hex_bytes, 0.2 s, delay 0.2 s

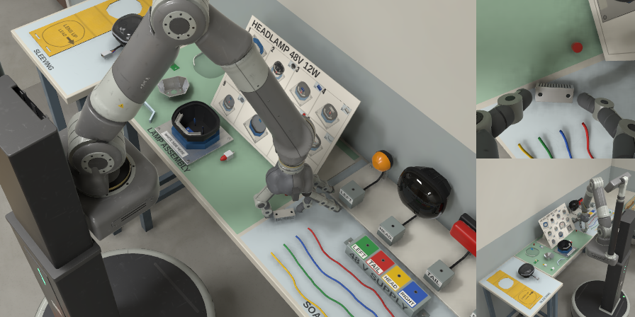R 139 1288 902, 0 100 0, 98 0 19, 60, tips 0 -44 176, 30 125 157, 0 40 178, -30 125 157. Camera 1322, 1 77 64, 100 -1 0

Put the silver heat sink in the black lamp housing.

7FE80181A800800800C5D8008487E18007B48458007477CE8007B7839
